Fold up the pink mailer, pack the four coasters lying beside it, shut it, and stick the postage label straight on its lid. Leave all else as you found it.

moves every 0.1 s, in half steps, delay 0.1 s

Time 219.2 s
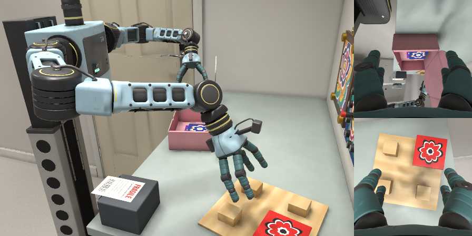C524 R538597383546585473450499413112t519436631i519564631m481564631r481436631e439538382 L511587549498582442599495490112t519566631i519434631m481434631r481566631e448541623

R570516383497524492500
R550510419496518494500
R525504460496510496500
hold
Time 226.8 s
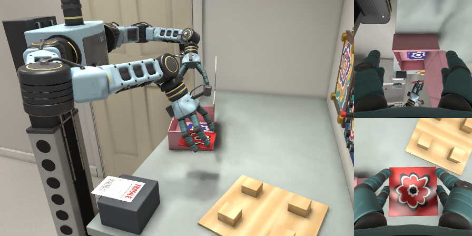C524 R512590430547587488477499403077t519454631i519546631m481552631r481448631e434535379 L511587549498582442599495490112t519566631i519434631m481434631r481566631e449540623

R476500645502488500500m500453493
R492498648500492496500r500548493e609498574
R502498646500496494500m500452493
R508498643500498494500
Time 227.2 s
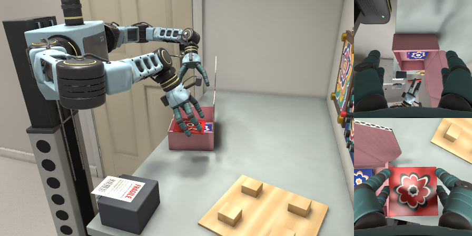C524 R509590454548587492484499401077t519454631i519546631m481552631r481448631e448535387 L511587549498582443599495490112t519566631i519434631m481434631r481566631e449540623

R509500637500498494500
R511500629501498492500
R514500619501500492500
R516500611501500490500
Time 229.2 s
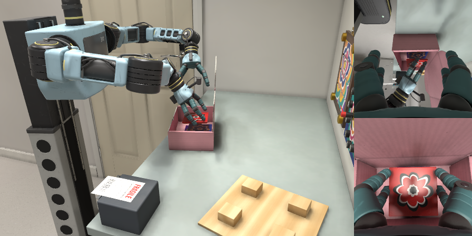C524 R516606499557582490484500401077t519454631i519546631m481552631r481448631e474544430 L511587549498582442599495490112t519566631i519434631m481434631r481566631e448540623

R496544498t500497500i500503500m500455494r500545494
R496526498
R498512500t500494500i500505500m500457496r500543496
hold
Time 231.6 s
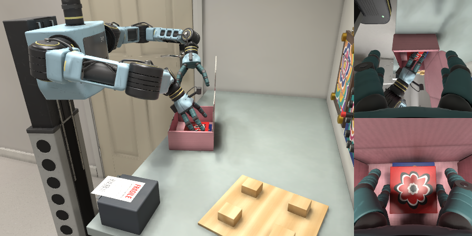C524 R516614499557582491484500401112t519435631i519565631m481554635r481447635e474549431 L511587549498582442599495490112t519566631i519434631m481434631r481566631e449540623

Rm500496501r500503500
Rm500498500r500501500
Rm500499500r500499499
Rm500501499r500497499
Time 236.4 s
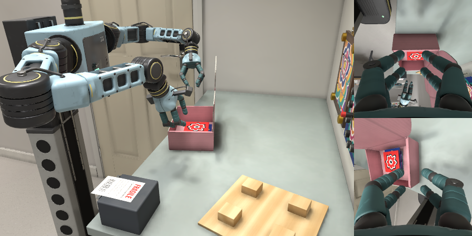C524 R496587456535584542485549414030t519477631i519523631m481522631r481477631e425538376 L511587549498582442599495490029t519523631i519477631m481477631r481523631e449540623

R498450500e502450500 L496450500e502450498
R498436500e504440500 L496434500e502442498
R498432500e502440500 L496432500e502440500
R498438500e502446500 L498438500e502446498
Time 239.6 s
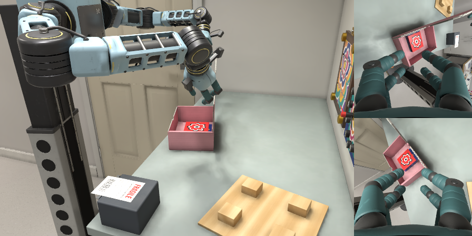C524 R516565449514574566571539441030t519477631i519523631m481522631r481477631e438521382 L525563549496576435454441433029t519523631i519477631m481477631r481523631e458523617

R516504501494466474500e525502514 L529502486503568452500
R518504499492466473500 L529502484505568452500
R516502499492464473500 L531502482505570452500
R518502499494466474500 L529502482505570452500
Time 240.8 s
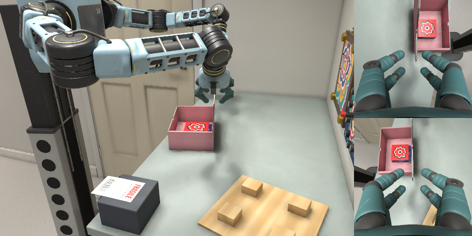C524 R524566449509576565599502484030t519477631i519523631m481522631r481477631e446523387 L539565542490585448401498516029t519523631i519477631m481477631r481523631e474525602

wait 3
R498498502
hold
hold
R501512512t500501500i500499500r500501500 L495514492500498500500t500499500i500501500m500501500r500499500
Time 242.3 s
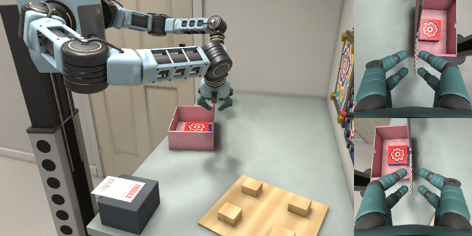C524 R525577459509576565599503484019t519483630i519517630m481517630r481483630e450528392 L536577535493585448401498511018t519518631i519484630m481484630r481516630e473530602

hold
hold
Rt500501500m500499500r500501500 Lt500499500m500501500r500499500
Rt500505498i500494498m500494498r500507498 Lt500495499i500507498m500508498r500492498
Rt500503500i500497500m500498500r500502500 Lt500497500i500502500m500502500r500498500
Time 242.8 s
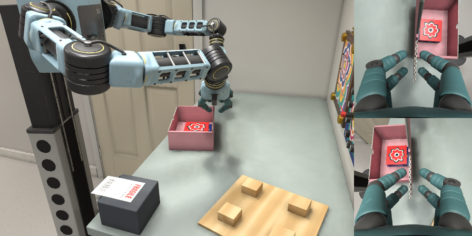C524 R526578460509576565599502483022t519481632i519519631m481518631r481482631e451529393 L536578534493585448401498510021t519519631i519482631m481482631r481518631e473531601

Rt500505498i500494498m500493498r500507498 Lt500494498i500510497m500510497r500490497
Rt500502501i500498501m500498501r500501501 Lt500497501i500502501m500501501r500499501
Rt500505498i500493497m500492497r500508497 Lt500496499i500507498m500507498r500493498
Rt500511496i500484494m500484493r500517493 Lt500490496i500515493m500516493r500484493
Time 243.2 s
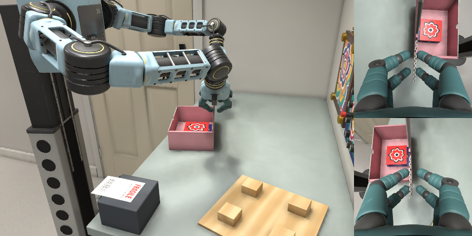C524 R526578460509576565599502483012t519486630i519514630m481513630r481487630e451529393 L536578534493585448401498510008t519513630i519489630m481489630r481511630e473531601

Rt500514493i500479490m500479489r500522489 Lt500501501i500498501m500498501r500502501
Rt500508496i500487494m500487494r500515493 Lt500503502m500495502r500504502
Rt500512494i500481489m500479488r500522487 Lt500498499i500503499m500505498r500494498
R498498500 Lt500489495i500516493m500517492r500483492
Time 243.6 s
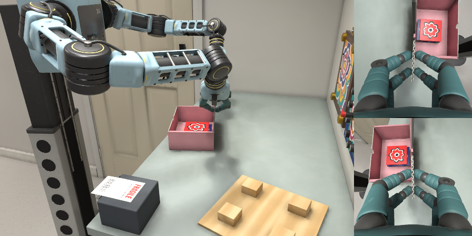C524 R526579460509576565599502483000t519492628i519506628m481507628r481493629e451529393 L536578534493585448401498510005t519512630i519490630m481490630r481510630e473531601

Ri500482490m500480488 Lt500486493i500522488m500522488r500478488
Rm500481489 Lt500490495i500516491m500518490r500481490
Rt500511495i500483491r500521488 Lt500491496i500514493m500516492r500483491
Rt500513493i500480488m500478486r500524485 Lt500489495i500517491m500519490r500480489
Rt500515492i500477486m500475484r500527483 Lt500484491i500525484m500527482r500472482
Ri500477485r500527482 Lt500483491i500526483m500528481r500471481
Rt500516492m500475483
Ri500477485
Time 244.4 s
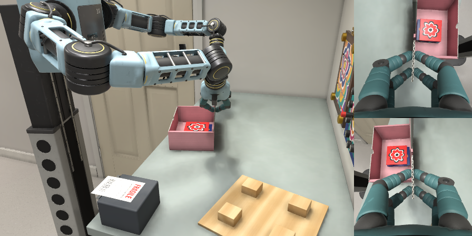C524 R526579460509576565599502483000t519493628i519506628m481506628r481493628e451529393 L536579534493585448401498510000t519508628i519495628m481494629r481507629e473531601

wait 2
R490498503502518504500 L490498499500482504500
R484498505503534508500 L484498499499464510500
R477498508505546512500 L476498498497450514500
R475498510505550512500 L474498496497446516500
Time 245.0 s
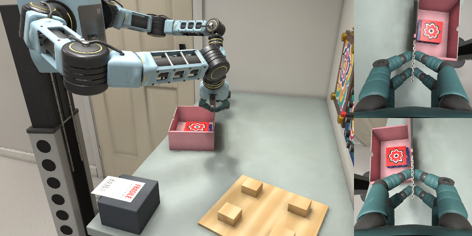C524 R525579460513576564597504476000t519493628i519506628m481506628r481493628e449528391 L535579534495585447400496502000t519508628i519495628m481494629r481506629e472531603

R475498512507552513500e472486476 L474498494495444518500
R475500514511552511500e473484478 L474500492491444517500
R475502516513552511500e473488480 L473500490487444515500
R475502518516552507500 L469502488483444513500
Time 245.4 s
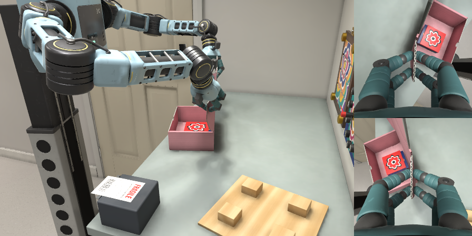C524 R522578461526575561585512449000t518493628i519506627m481506628r481493628e444526386 L532578534505584446405487471000t518508629i519495628m481494629r481506629e467530608

R475504520518552507500 L469502486481446513500
R474504522520552505500 L471502484479446511500
R478504523522548502500 L473504484477448508500
R480506523522546500500 L475504482476452506500t500482490i500524484r500471479
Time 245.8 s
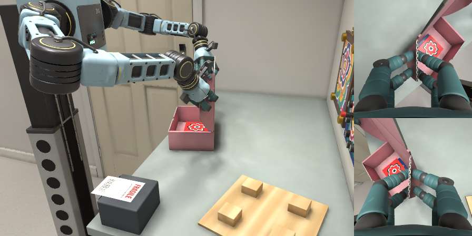C524 R518579464541571557566520427000t518492629i519505627m481506627r481493629e439525383 L527579532517580443420477444000t518508629i519495628m481495628r481507630e460529614

R482506523522542496500 L477504482474454504500
R484506523523542494500t500517490i500479487m500476485r500528481 L479504483474456502500
R482508525523542490500 L477506482472456496500t500481489m500525484r500469478
R480510527521540485500 L475508482473458490500
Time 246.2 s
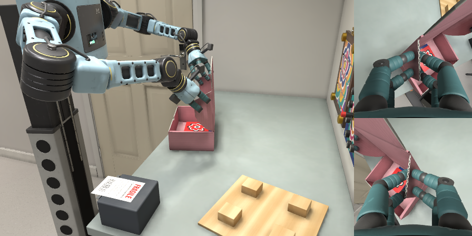C524 R516579467556564552546529416000t518492629i519505627m481505627r481492629e435528382 L524579530531573440439466428000t518509630i519496628m481495627r481508630e455529618

R480508529517530483500e458588521 L475510486477466488500i500522486
R484506527513522481500t500518489i500480488m500477486r500529479e439614536 L479508488481476487500
R485498539511512481500e411658572 L481508489485482487500
R488502523509514481500e369684619 L481508489487486487500
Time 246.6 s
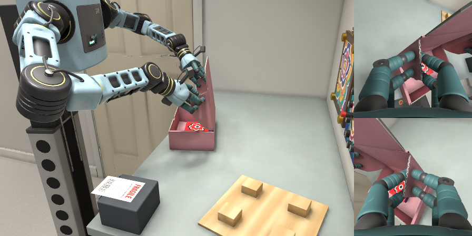C524 R513580471570555546532534411000t518491629i519505627m481505627r481492630e428541385 L521581529548564440454461420000t518509630i519496627m481495627r481508630e449529621

R489502517509514481500t500517490i500476486m500475485r500529481e344688674 L479508485487488487500i500526483m500526483r500469479
R486516497507518482500e333654715 L477510478487492485500
R481524491505514480500e345598708 L473512478487496479500e459562491
R477530490502508476500e373542656 L470516474488502473500e421602478
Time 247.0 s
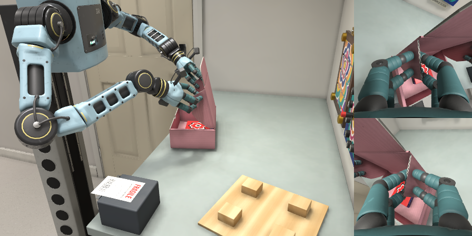C524 R511580474579546541527534410000t518492629i519506627m481506627r481492630e406570408 L519582529559557443459460418000t519508629i519494627m481495627r481508630e445531622

R474532496500504470500e405506592 L469522486490502469500e380628464
R472530504498500466500e429490543 L470526498490502465500e355626448
R467540510495494458500e444482502 L467536508491504457500e346606437
R463550509492490447500e463478461 L463546511494506445500e362576438
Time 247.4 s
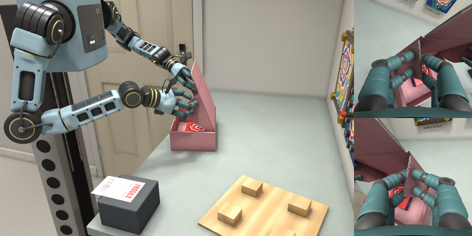C524 R507584472587534536527529408000t518492629i519506627m481506627r481492630e387575429 L515585526567545441454463419000t518509630i519495627m481494627r481508630e429549617

R461558507488486441500e493476425 L463556513496510438500
R466560504486486443500e522480409 L465558510498512438500
R476546500489488459500e533486424 L476544506497510456500i500525485
R488528499494492477500e527492452 L486526501498508476500
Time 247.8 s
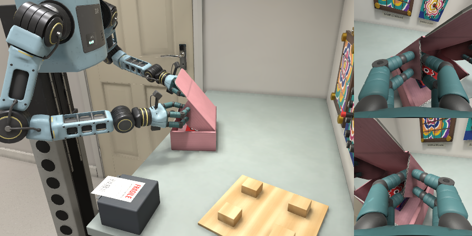C524 R502592473592508539538513408000t518491629i519505627m481506627r481492630e382572422 L509592529576522438442479421000t518509630i519495627m481495627r481508630e409560607

R496512500e518496473
Rt500519489i500479486m500476485e513498485
hold
hold
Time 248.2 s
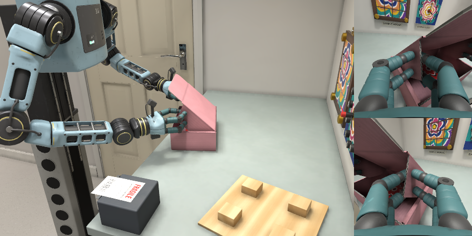C524 R500595472591501541541506409000t518491629i519504627m481506627r481492630e385571417 L508595529576513437438486423000t518509630i519496627m481494627r481508630e408561605

hold
Lt500490495i500513493m500514493r500483491
Lt500499500i500499500m500500499r500501500
Lt500502500i500498500m500498500r500502500
Lt500504500i500496501m500496501r500504500
Lt500509500i500489502m500489502r500511500
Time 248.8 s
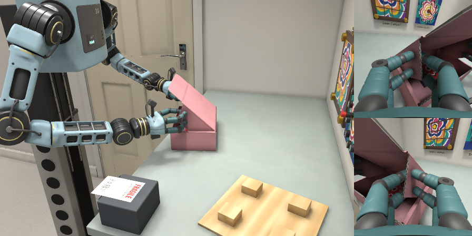C524 R500595472591501541541506409000t518491629i519504627m481506627r481492630e385571417 L508595529576513436438485423001t518511630i519494627m481493627r481510631e408560606

Lt500510500i500485503m500485503r500513500
Lt500507501i500484503m500483503r500509500
Li500492502m500486503r500504500
Lm500496501
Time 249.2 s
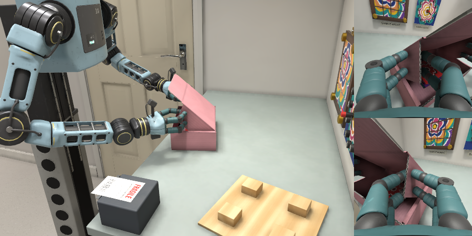C524 R500595472591501541541506409000t518491629i519504626m481506627r481492630e385571417 L508595529575513435437485424023t518521630i519481630m481480630r481521631e409560606

Lm500502500
hold
Lm500503500
hold
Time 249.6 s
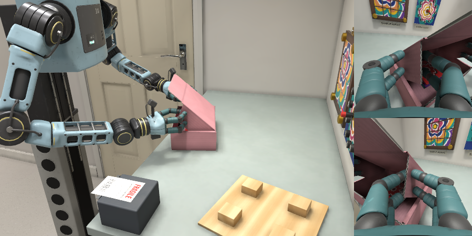C524 R500595472591501541541506409000t518491629i519504626m481506627r481492630e385571417 L508595529575513435437485424028t518522631i519478631m481476631r481522631e409560606

hold
Lm500501500
hold
Ri500480488r500528481
hold
L490496501
L472494506502502500500
L457490515504504498500e480466529
L452490527504506498500
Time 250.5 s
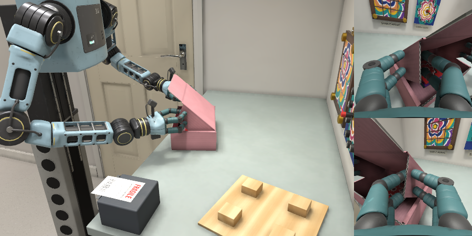C524 R500595472591501542541506409000t518491629i519504626m481506627r481492630e385571417 L506595529575513435437485424028t518522631i519478631m481478631r481522631e408559607

L465486542502504500500
L486484559502502504500e510434553
L508472563501496516500t500502500i500499500m500499500r500501500e518428553
L524456552499490536500
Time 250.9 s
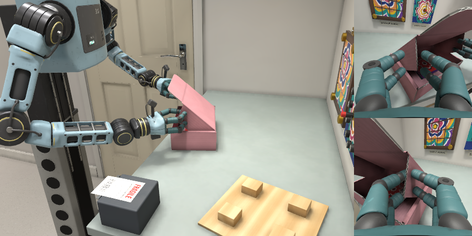C524 R500595472591501542541506409000t518491629i519504626m481506627r481492630e385571417 L500593535573515434435486425028t518522631i519478631m481478631r481522631e406551614

L532440532498486556500t500503500i500498500m500498500r500502500
L537426517495484572500m500498500r500502500
L537418509496482580500t500502500i500497500m500497500r500503500
L538414507496480584500i500498500
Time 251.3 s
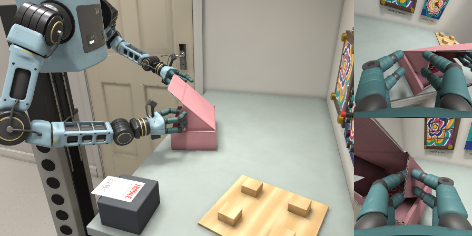C524 R500595473591501542541506409000t518491629i519504626m481506627r481492630e385571417 L505585543571534438446469422032t518524631i519476631m481476631r481524631e408542620

L538414507496480586500t500502500i500497500m500497500r500503500
L538416507498480586500t500502500e644434530
L536422506498480582500t500503500i500497500m500497500r500503500e649416524
L532432504501476574500e630454499
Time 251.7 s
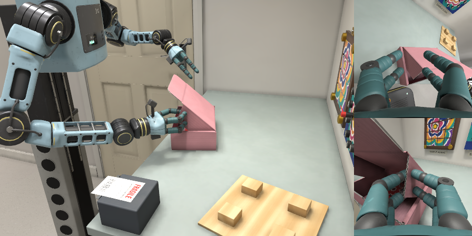C524 R500595473591501541541506409000t518491629i519504626m481506627r481492630e385571417 L511571543553563443476447419037t518526631i519473631m481473631r481527631e423540622

L526440500503474566500t500502500i500498500m500498500r500502500e612500474
L515448479506468561500e614534448
L507458456510462559500t500501500i500498500m500498500r500502500
L495474433518450555500t500501500i500499500r500501500
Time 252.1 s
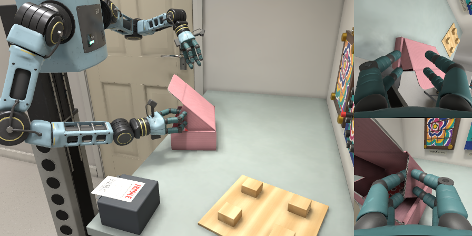C524 R500595473591501541541506409000t518491629i519504626m481506627r481492630e385571417 L515562543531581450512444418041t518529631i519471631m481471631r481529631e443536620

L484486415525440550500t500502500i500498500r500502500
L475496402531434546500i500499500r500501500e620514388
L471502398533432542500i500499500m500499500r500501500e614486386
L469506398533432542500i500499500r500501500e606460387
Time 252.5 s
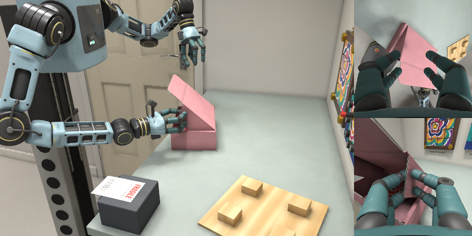C524 R500595473591501541541506409000t518491629i519504626m481506627r481492630e385571417 L513559531516593467552464423044t518530631i519470631m481470631r481530631e464542604

L469510398533430542500t500501500i500498500m500498500r500502500e594444390
L469510400533430544500e582436387
L469510400533430544500t500501500e568432384
L469510400533430542500t500501500e554432383
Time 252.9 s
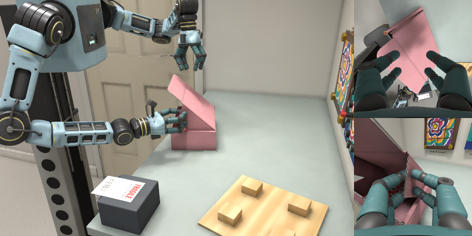C524 R500595473591501542541506409000t518490629i519504626m481506627r481492630e385570417 L508561515499599490584495446046t518531631i519469631m481469631r481531631e481534585

Rt501520488 L471512404531432540500e540434387
L479508430522450530500e522456419
Le509476459
hold
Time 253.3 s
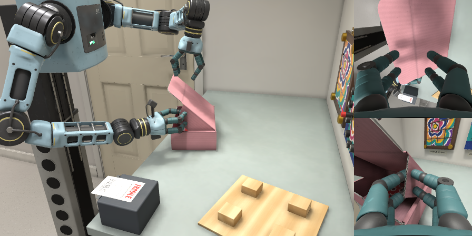C524 R500595472591501542541506409000t519490629i519504626m481506627r481493630e385571417 L503563499477597504596523482048t518532631i519468631m481468631r481532631e489524567

hold
hold
hold
L494520502500496500500e500500506
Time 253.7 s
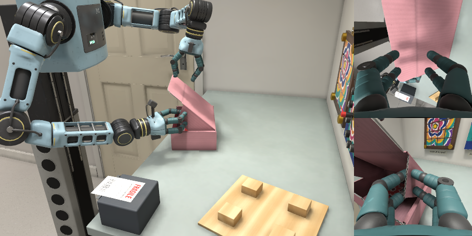C524 R500595472591501542542506409000t519491629i519504626m481506627r481493630e385570417 L503563497474597504596526487048t518532631i519468631m481468631r481532631e489523565

L490540501500492500500e499500512
L486552503500490500500e497508516
L482552503500492500500e495516516
L478546504498494496500e495518516
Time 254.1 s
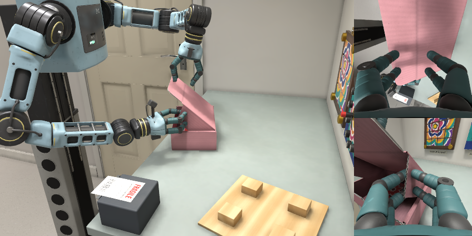C524 R500595472591501542542506409000t519491629i519504626m481506627r481493630e385571417 L502568497474597503596526490048t518532631i519468631m481468631r481532631e489523567

Rt500520488i500481489r500527481 L474542504499498492500
L474538504498498478500
L476534504497500464500m500499500
L480530503495500452500
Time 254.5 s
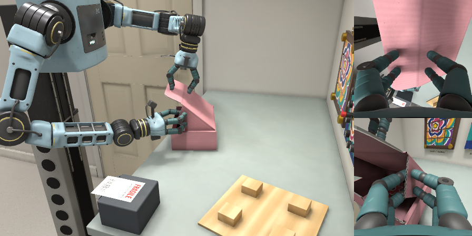C524 R500596472591501542542506409000t519491629i519504626m481506627r481493630e385570417 L499575498479598502597522492048t518532631i519468631m481468631r481532631e488526570

L484522503496500448500
L486518503494500445500m500500501
L490516501496502448500
L492512501495502460500m500499501
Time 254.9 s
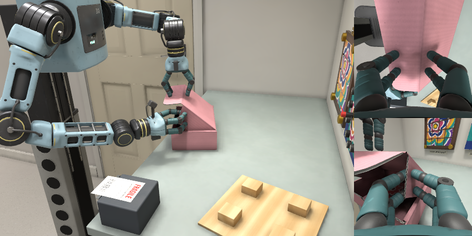C524 R500595472591501542542506409000t519491629i519504626m481506627r481493630e386570416 L497579498506600500600494493048t518532631i519468631m481468631r481532631e487526574

L496508502498500474500i500499501
hold
L498504502500500494500m500497501
hold
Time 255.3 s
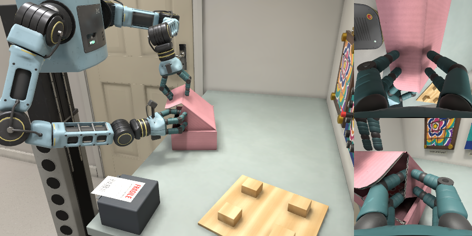C524 R500595472591501542542506409000t519491629i519504626m481506627r481493630e386570417 L496581498524597498597476493047t518532631i519468631m481469631r481532631e487526575

Li500498500
Lm500497500
hold
Rt500511494i500490495m500487493r500515492 L502498502501500508500i500498500
Rt500499500i500499500m500501500r500501500 L504492500502500524500
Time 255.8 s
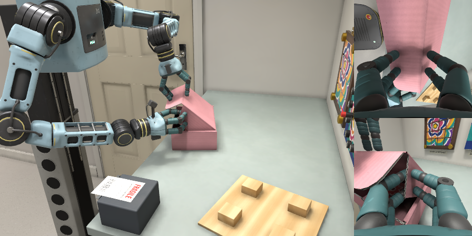C524 R500595472591501542542506409000t519491629i519504626m481506627r481493630e386570417 L496581498524597498597475492048t518532631i519468631m481467631r481532631e487526575

Rt500498500i500502500m500502500r500498500 L508488501503500538500
Rt500496500i500504500m500504500r500496500 L510484501503500548500i500498501m500499500
R498498502500500500500t500492501i500510502m500510502r500489500 L510484501505500550500
Rt500490501i500515503m500514503r500488500 L510484501504500552500m500501500
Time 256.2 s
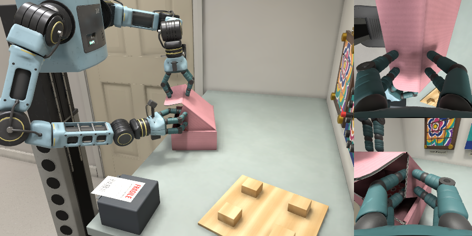C524 R500595472591500542542507409004t518487630i519507627m481510627r481489630e386570416 L497579498503600500600497492050t518532631i519466631m481465631r481532631e487526574

Rt500493501i500513504m500512504r500491501 L508486501503500546500m500502500
Rm500506502 L504488500501500536500i500501500
R498500502m500502501 L500492500500500522500
Rr500499500 L498494500
